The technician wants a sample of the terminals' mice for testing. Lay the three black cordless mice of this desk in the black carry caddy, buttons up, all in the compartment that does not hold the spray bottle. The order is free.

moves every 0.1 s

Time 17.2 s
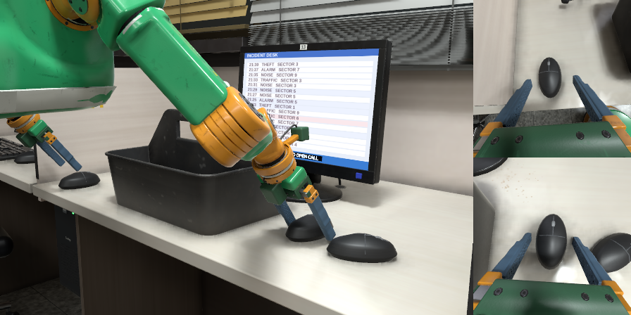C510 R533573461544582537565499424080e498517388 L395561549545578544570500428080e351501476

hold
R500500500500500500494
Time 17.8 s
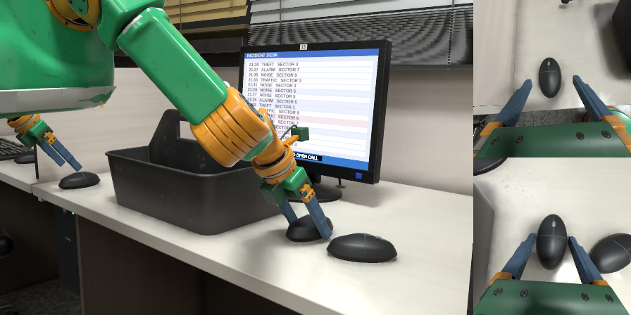C510 R533573461544582537565499424064e498517389 L395561549545578544570500428080e351501476

hold
R500500499501500500494
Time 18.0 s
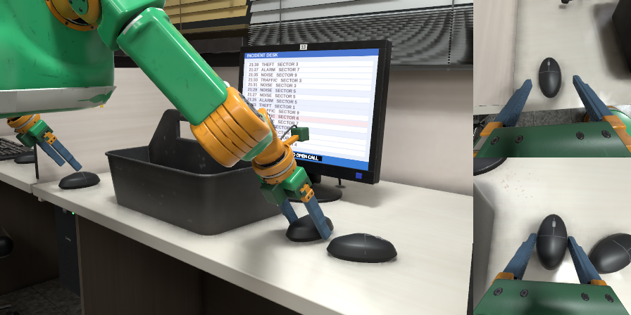C510 R533573461544582537565499424061e498517389 L395561549545578544570500428080e351501476

hold
hold
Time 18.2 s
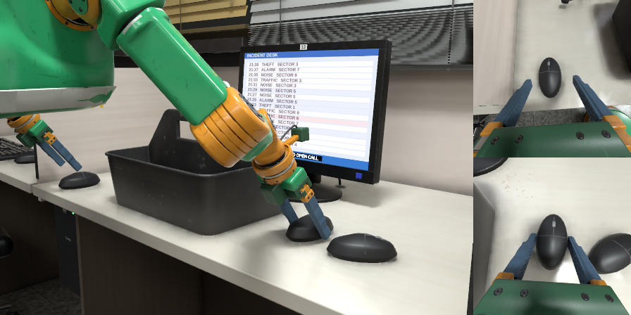C510 R533573461544582537565500424060e498517388 L395561549545578544570500428080e351501476

hold
R498488498499499501500
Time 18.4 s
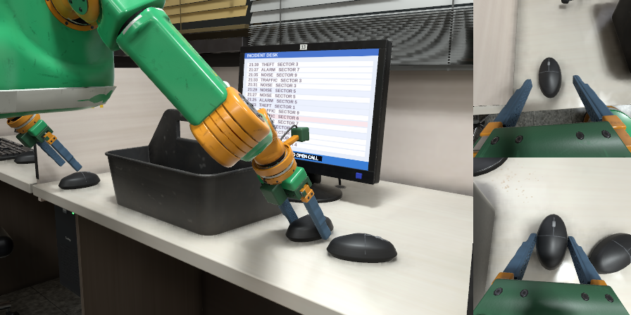C510 R533572461543582537566499424060e498517388 L395561549545578544570500428080e351501476

R495475496499497501500
R489465493498493502500
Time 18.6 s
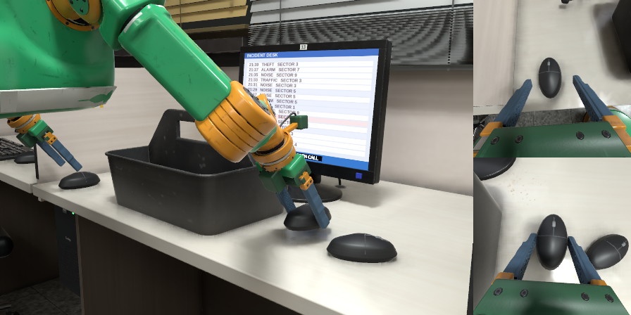C510 R532566460542583538568499426060e499516387 L396561549545578544570500428080e351501476

R482459492497490504500
R475458492496487505500
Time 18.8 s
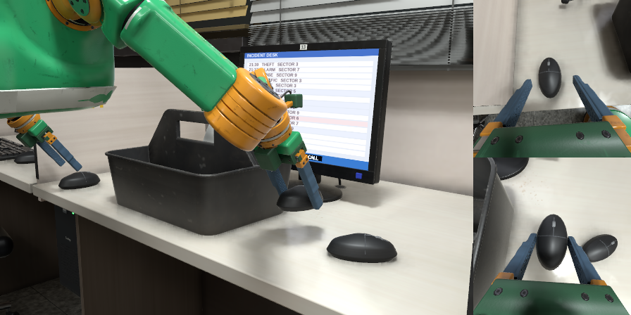C510 R527556458536585539574500432060e502512384 L396561549545577544570500428080e351501476

R471459493495485505500
R466462495494484504500
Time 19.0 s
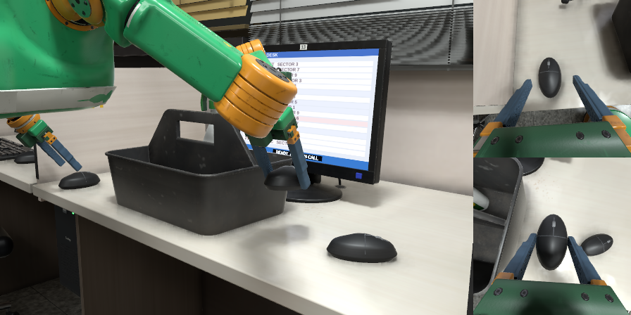C510 R520548457529587539581500441060e505508383 L396561549545577544570500428080e351501476

R462465499493484504500
R458471505493484505500
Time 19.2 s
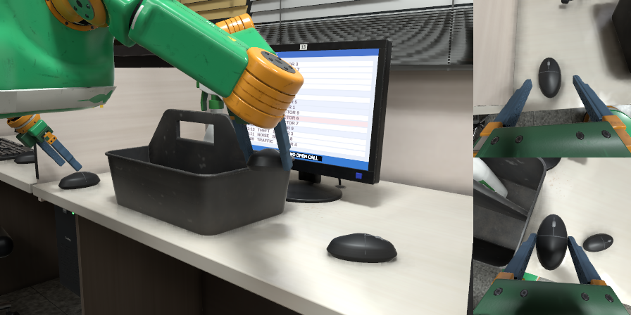C510 R514542457524589538586499448060e507506386 L396561549545577544570500428080e351501476

R455477511494483505500e510489534
R454483517494483504500e511483540
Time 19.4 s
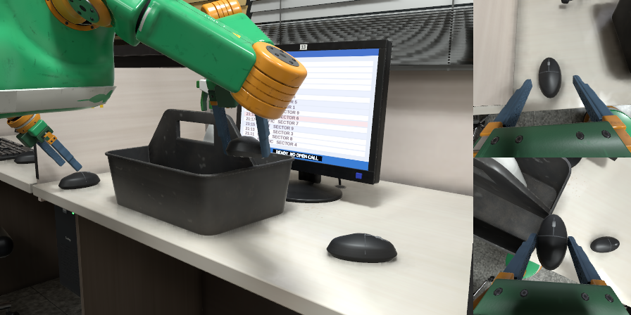C510 R502536460515592535593499462060e509504394 L396561549545578544570500428080e351501477

R455487522494483504500e507480545
R457492527494483504500e502478547
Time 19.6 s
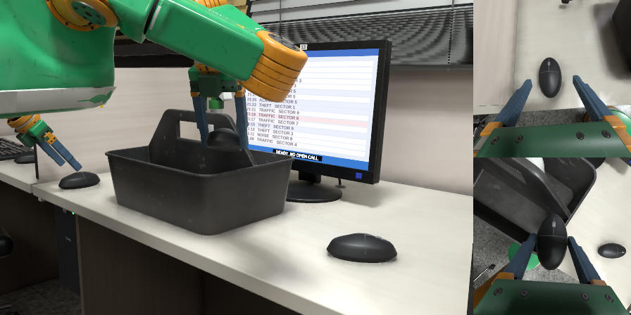C510 R494534464511594532596499471060e511500404 L395561549545578544570500428080e351501476

R459496531494484503500e497476547
R462499535495484502500e491476546
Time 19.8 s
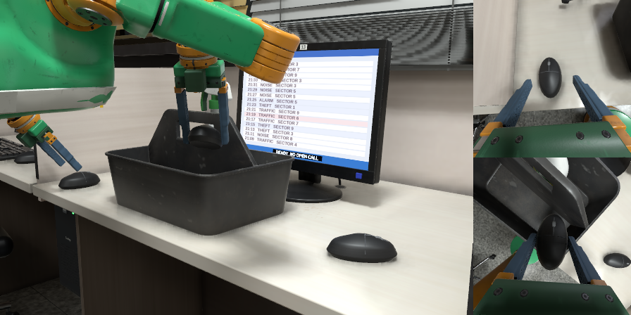C510 R484534473505596526599499485060e510495415 L395561549545578544570500428080e351501476

R466501538496485502500e483484543
R470502539497486502500e477489540
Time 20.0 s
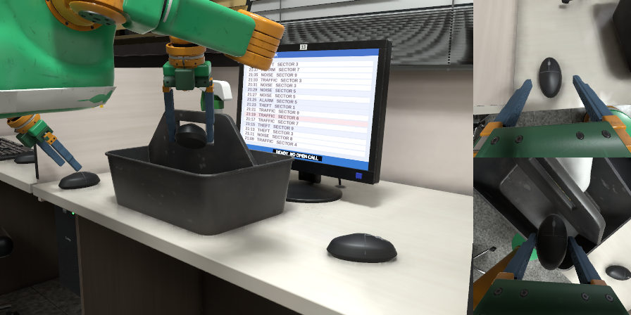C510 R478534479502597523600499494060e506491425 L395561549545578544570500428080e351501476

R473502539498487501500e473492536
R478502534500491501500
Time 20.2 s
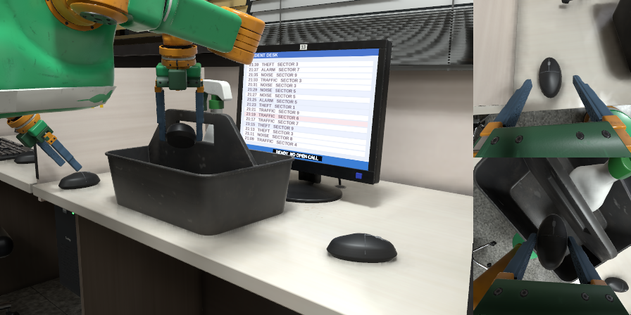C510 R471535490499598519600500505060e500489433 L395561549545578544570500428080e351501476

R484502527501496501500
R492501515
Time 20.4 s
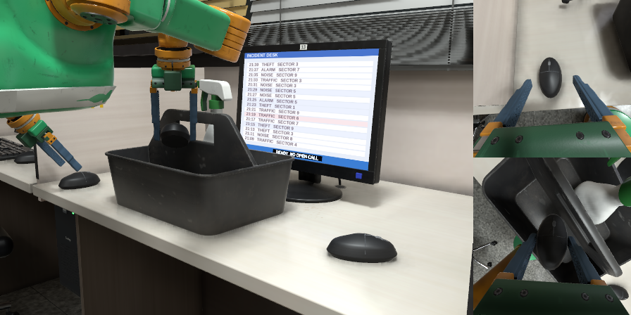C510 R468536495499598519600500507060e495488438 L395561549545578544570500428080e351501476

R498499504
hold
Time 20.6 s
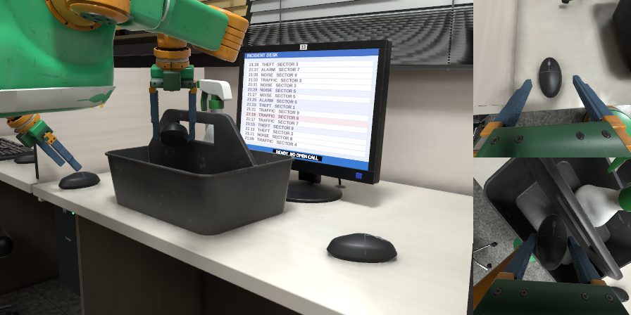C510 R468536495499598520600500507060e494488439 L395561549545578544570500428080e351501476

L500499498
R500502499 L500501500
